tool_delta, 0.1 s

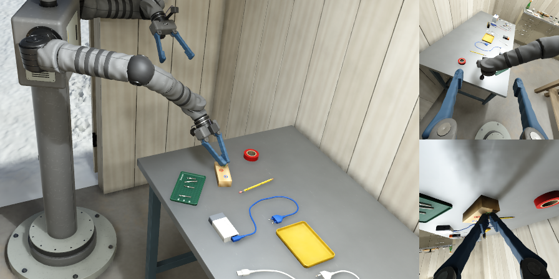R 177 1141 1538, 55 70 -46, 63 1 78, 3. L -39 833 1778, 48 55 -69, -77 -11 -62, 124. Camera 1189, 6 56 83, 99 -11 0

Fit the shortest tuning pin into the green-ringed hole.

R500500500500500500515 L500500500
